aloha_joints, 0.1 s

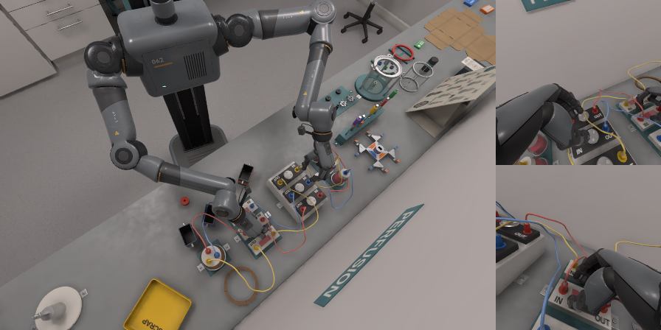R joints 55 20 -65 69 43 -41 57, 670 87 837, -9 35 -93, 97 25 0, 32, tips 17 23 123, 26 71 125, 6 72 125, -13 40 67. L joints 42 95 -57 120 60 -37 78, 591 307 994, 9 -36 -93, -97 -26 1, 32, tips 17 -23 124, 26 -72 124, 6 -71 124, -13 -41 66. Torso joints 665. Base. Camera 778 -64 1780, -35 20 -92, 38 92 6
[0.739, 1.659, -0.988, 2.100, 1.044, -0.644, 1.358, 0.34, 0.017, -0.023, 0.124, 0.026, -0.072, 0.124, 0.006, -0.071, 0.124, -0.013, -0.041, 0.066, 0.960, 0.350, -1.138, 1.204, 0.748, -0.717, 0.995, 0.34, 0.017, 0.023, 0.123, 0.026, 0.071, 0.125, 0.006, 0.072, 0.125, -0.013, 0.040, 0.067, 0.665, 0.000, 0.000, 0.000]

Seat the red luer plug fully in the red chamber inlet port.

[0.739, 1.659, -0.988, 2.100, 1.044, -0.644, 1.358, 0.33, 0.017, -0.023, 0.124, 0.026, -0.072, 0.124, 0.006, -0.070, 0.125, -0.013, -0.041, 0.066, 0.955, 0.325, -1.143, 1.192, 0.720, -0.716, 1.017, 0.34, 0.017, 0.024, 0.123, 0.026, 0.071, 0.125, 0.006, 0.072, 0.125, -0.013, 0.041, 0.066, 0.665, 0.000, 0.000, 0.000]
